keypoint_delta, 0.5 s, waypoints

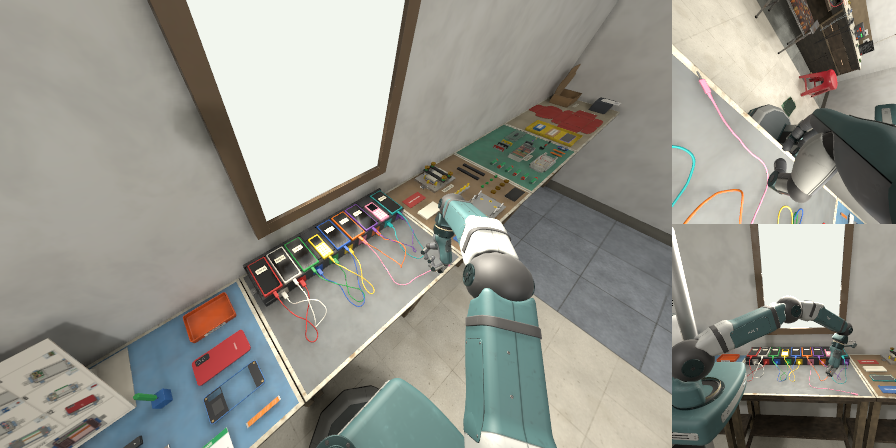R 329 721 418, -44 90 7, 38 26 -89, 7, tips 18 31 106, 18 62 108, 6 43 74. Base. Head 52 50. Camera 825, 0 77 64, 100 0 0

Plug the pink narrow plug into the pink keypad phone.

R488505486523516460514501455t500500500i500500500m500500500 B500500500
